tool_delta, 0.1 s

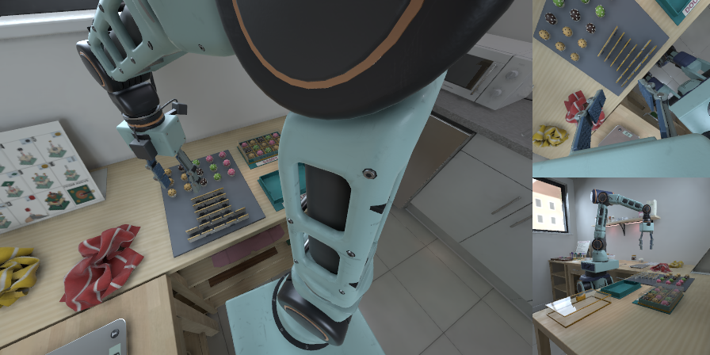R -222 387 321, 0 100 0, 98 0 -18, 74. Base. Camera 626, 0 75 66, 100 0 0

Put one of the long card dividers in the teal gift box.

R502512540501501528460
